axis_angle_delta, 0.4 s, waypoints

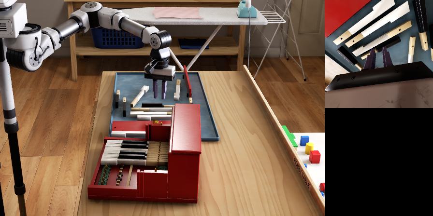R 739 22 71, 0 0 -100, -96 29 0, 20. Base. Camera 654 -1842 843, 5 91 -40, 100 -5 1

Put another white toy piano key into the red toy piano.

position: 7.1 15.2 -0.9; rotation: -0.03 0.02 1.00 11.5
